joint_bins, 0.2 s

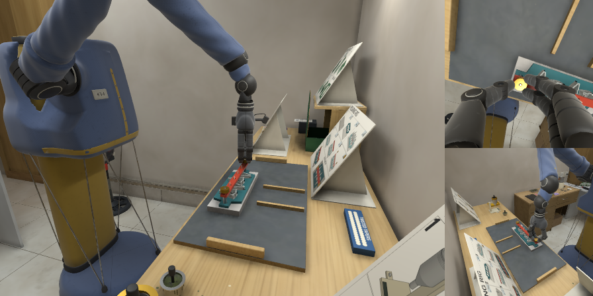R joints 123 12 -134 100 -49 26 -111, 778 -23 101, 0 0 -100, 27 -96 0, 15, tips 0 -19 177, 15 19 178, -15 18 178. Torso joints 599. Base. Camera 994 -902 428, -31 90 -31, 95 32 -2

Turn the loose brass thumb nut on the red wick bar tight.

121 133 139 126 116 124 202 1 128 128 128 128 127 128 128 128 128 129 128 128 128
